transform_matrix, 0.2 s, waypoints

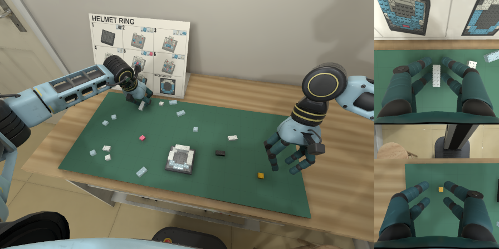R 353 -203 931, -37 1 -93, 1 100 1, 27, tips 19 -22 131, 19 21 131, -19 22 131, -19 -22 131. L 602 289 834, 37 -1 -93, -3 -100 0, 17, tips 19 17 131, 19 -17 131, -19 -17 131, -19 17 131. Base. Head 10 53. Camera 127 13 1354, 58 10 -80, 17 -98 0
right matrix: -0.928 0.012 -0.372 0.353 0.009 1.000 0.009 -0.203 0.372 0.005 -0.928 0.931; gripper: 0.027; thumb: 0.019 -0.022 0.131; index: 0.019 0.021 0.131; middle: -0.019 0.022 0.131; ring: -0.019 -0.022 0.131
left matrix: 0.927 -0.029 0.373 0.602 -0.026 -1.000 -0.013 0.289 0.373 0.002 -0.928 0.834; gripper: 0.017; thumb: 0.019 0.017 0.131; index: 0.019 -0.017 0.131; middle: -0.019 -0.017 0.131; ring: -0.019 0.017 0.131
base: 0.000 0.000 0.000
head: 0.175 0.932

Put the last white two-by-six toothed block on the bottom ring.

right matrix: -0.928 0.012 -0.371 0.353 0.009 1.000 0.009 -0.203 0.372 0.005 -0.928 0.931; index: 0.019 0.022 0.131; middle: -0.019 0.023 0.131
left matrix: 0.927 -0.031 0.374 0.601 -0.028 -1.000 -0.014 0.289 0.374 0.002 -0.927 0.831; gripper: 0.008; thumb: 0.019 0.012 0.131; index: 0.019 -0.012 0.131; middle: -0.019 -0.012 0.131; ring: -0.019 0.012 0.131
head: 0.177 0.932
